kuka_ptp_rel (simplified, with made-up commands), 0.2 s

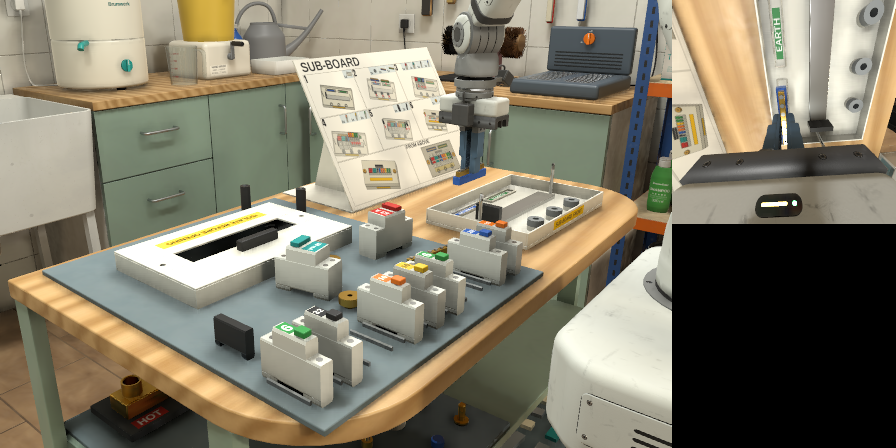R joints 33 37 99 0 44 59, 524 -304 92, 0 0 -100, -100 3 0, 7. Torso joints 506. Base. Camera -10 674 373, 62 -71 -34, -76 -65 -1

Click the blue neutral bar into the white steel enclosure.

PTP_REL {A1 0.17, A2 1.78, A3 0.16, A4 0.01, A5 -1.93, A6 -0.17}
GRIP(0.2)
